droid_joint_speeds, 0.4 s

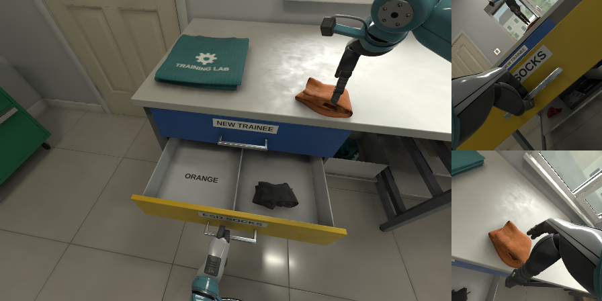R joints 108 46 -72 100 56 -98 72, 648 -273 887, -1 0 -100, 89 -45 -1, 96, tips 15 -13 123, 21 106 124, 4 106 125. L joints 5 16 -61 95 -99 -49 104, 391 1 541, 68 -17 -71, -69 17 -70, 0, tips 15 -40 123, 18 -51 124, 5 -47 122. Torso joints 106. Base. Head 0 52. Camera 243 0 1147, 62 0 -79, 0 -100 0

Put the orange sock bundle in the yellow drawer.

[-0.02, -0.11, -0.11, -0.41, -0.09, 0.24, -0.07, 0.00, 0.000, 0.000, 0.000, 0.000, 0.000, 0.000, 0.000, 0.000, 0.000, 0.00, 0.00, 0.00, 0.01, 0.00, 0.00, -0.01, 1.00, 0.000, 0.000, 0.000, 0.000, 0.000, 0.000, 0.000, 0.000, 0.000, -0.002, 0.000, 0.000, 0.000, 0.00, 0.00]
